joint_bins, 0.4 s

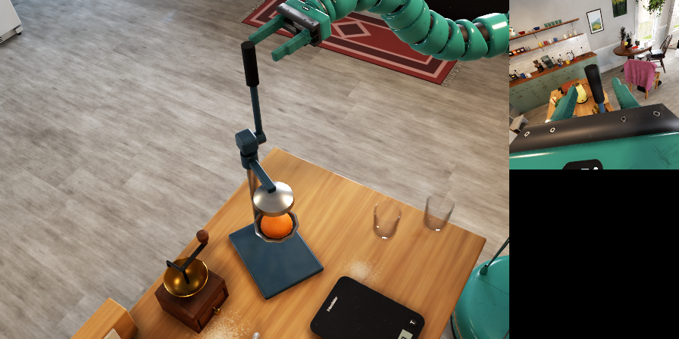R joints 42 29 -24 13 24 -21 -16, 905 -141 566, 88 46 -12, 46 -89 -3, 63. Torso joints 767. Camera 1017 683 1142, -5 -66 -75, -98 17 -9

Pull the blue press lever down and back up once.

122 134 132 119 141 137 124 129 128
